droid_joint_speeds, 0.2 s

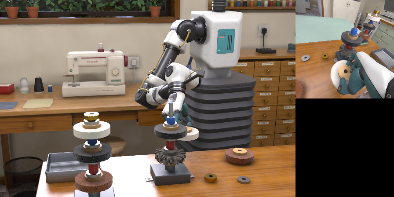R joints 5 33 121 12 -84 72, 476 -373 109, 31 26 -91, 63 -77 0, 26, tips 16 19 107, 16 75 107, 7 45 63, -10 42 56, -22 41 51. Torso joints 358. Base. Camera 1610 -899 551, -92 31 -25, 32 95 0

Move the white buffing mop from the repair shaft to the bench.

[-0.20, -0.38, -0.39, -0.41, 0.50, -0.04, 0.89, 0.000, 0.000, 0.000, 0.000, 0.000, 0.000, 0.000, 0.000, 0.000, 0.000, 0.000, 0.000, 0.000, 0.000, 0.000, 0.000, 0.000, 0.000, 0.00]
